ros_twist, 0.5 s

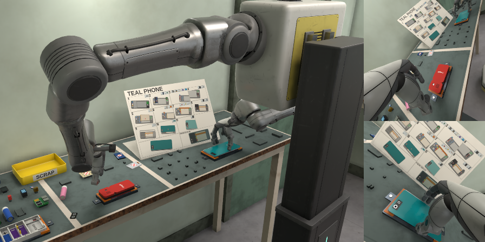R 399 -154 39, 1 0 -100, 100 -4 1, 63, tips 12 11 134, 25 90 135, 7 91 135, -11 44 71. L 396 445 96, -1 0 -100, -77 64 1, 20, tips 15 -25 122, 17 -76 124, 7 -47 80, -11 -43 71. Base. Camera -518 901 697, 69 -62 -37, -66 -75 2

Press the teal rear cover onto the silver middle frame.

right_twist: {linear: {x: 0.001, y: 0.000, z: -0.011}, angular: {x: 0.00, y: -0.02, z: 0.00}}
right_gripper: {position: 0.063}
right_thumb: {thumb_x: 0.000, thumb_y: 0.000, thumb_z: 0.000}
right_index: {index_x: 0.000, index_y: 0.000, index_z: 0.000}
right_middle: {middle_x: 0.000, middle_y: 0.000, middle_z: 0.000}
right_ring: {ring_x: 0.000, ring_y: 0.000, ring_z: 0.000}
left_twist: {linear: {x: 0.000, y: 0.000, z: 0.000}, angular: {x: 0.00, y: 0.00, z: 0.00}}
left_gripper: {position: 0.020}
left_thumb: {thumb_x: 0.000, thumb_y: 0.000, thumb_z: 0.000}
left_index: {index_x: 0.000, index_y: 0.000, index_z: 0.000}
left_middle: {middle_x: 0.000, middle_y: 0.000, middle_z: 0.000}
left_ring: {ring_x: 0.000, ring_y: 0.000, ring_z: 0.000}
cmd_vel: {linear: {x: 0.000, y: 0.000}, angular: {z: 0.000}}
